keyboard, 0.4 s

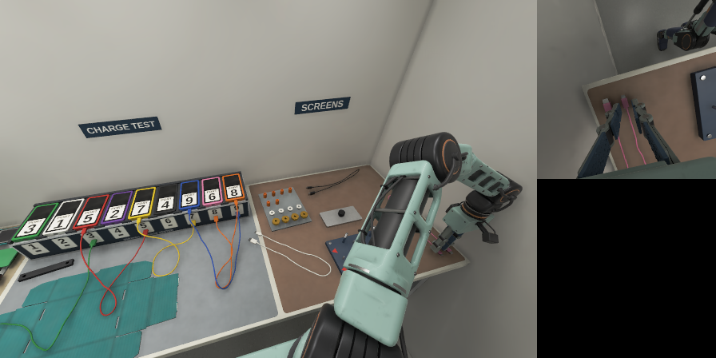R 604 667 415, -1 100 0, -97 -1 -23, 24. Base. Camera 698, 0 65 76, 100 0 0

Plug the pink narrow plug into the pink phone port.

> d1 f3 w1
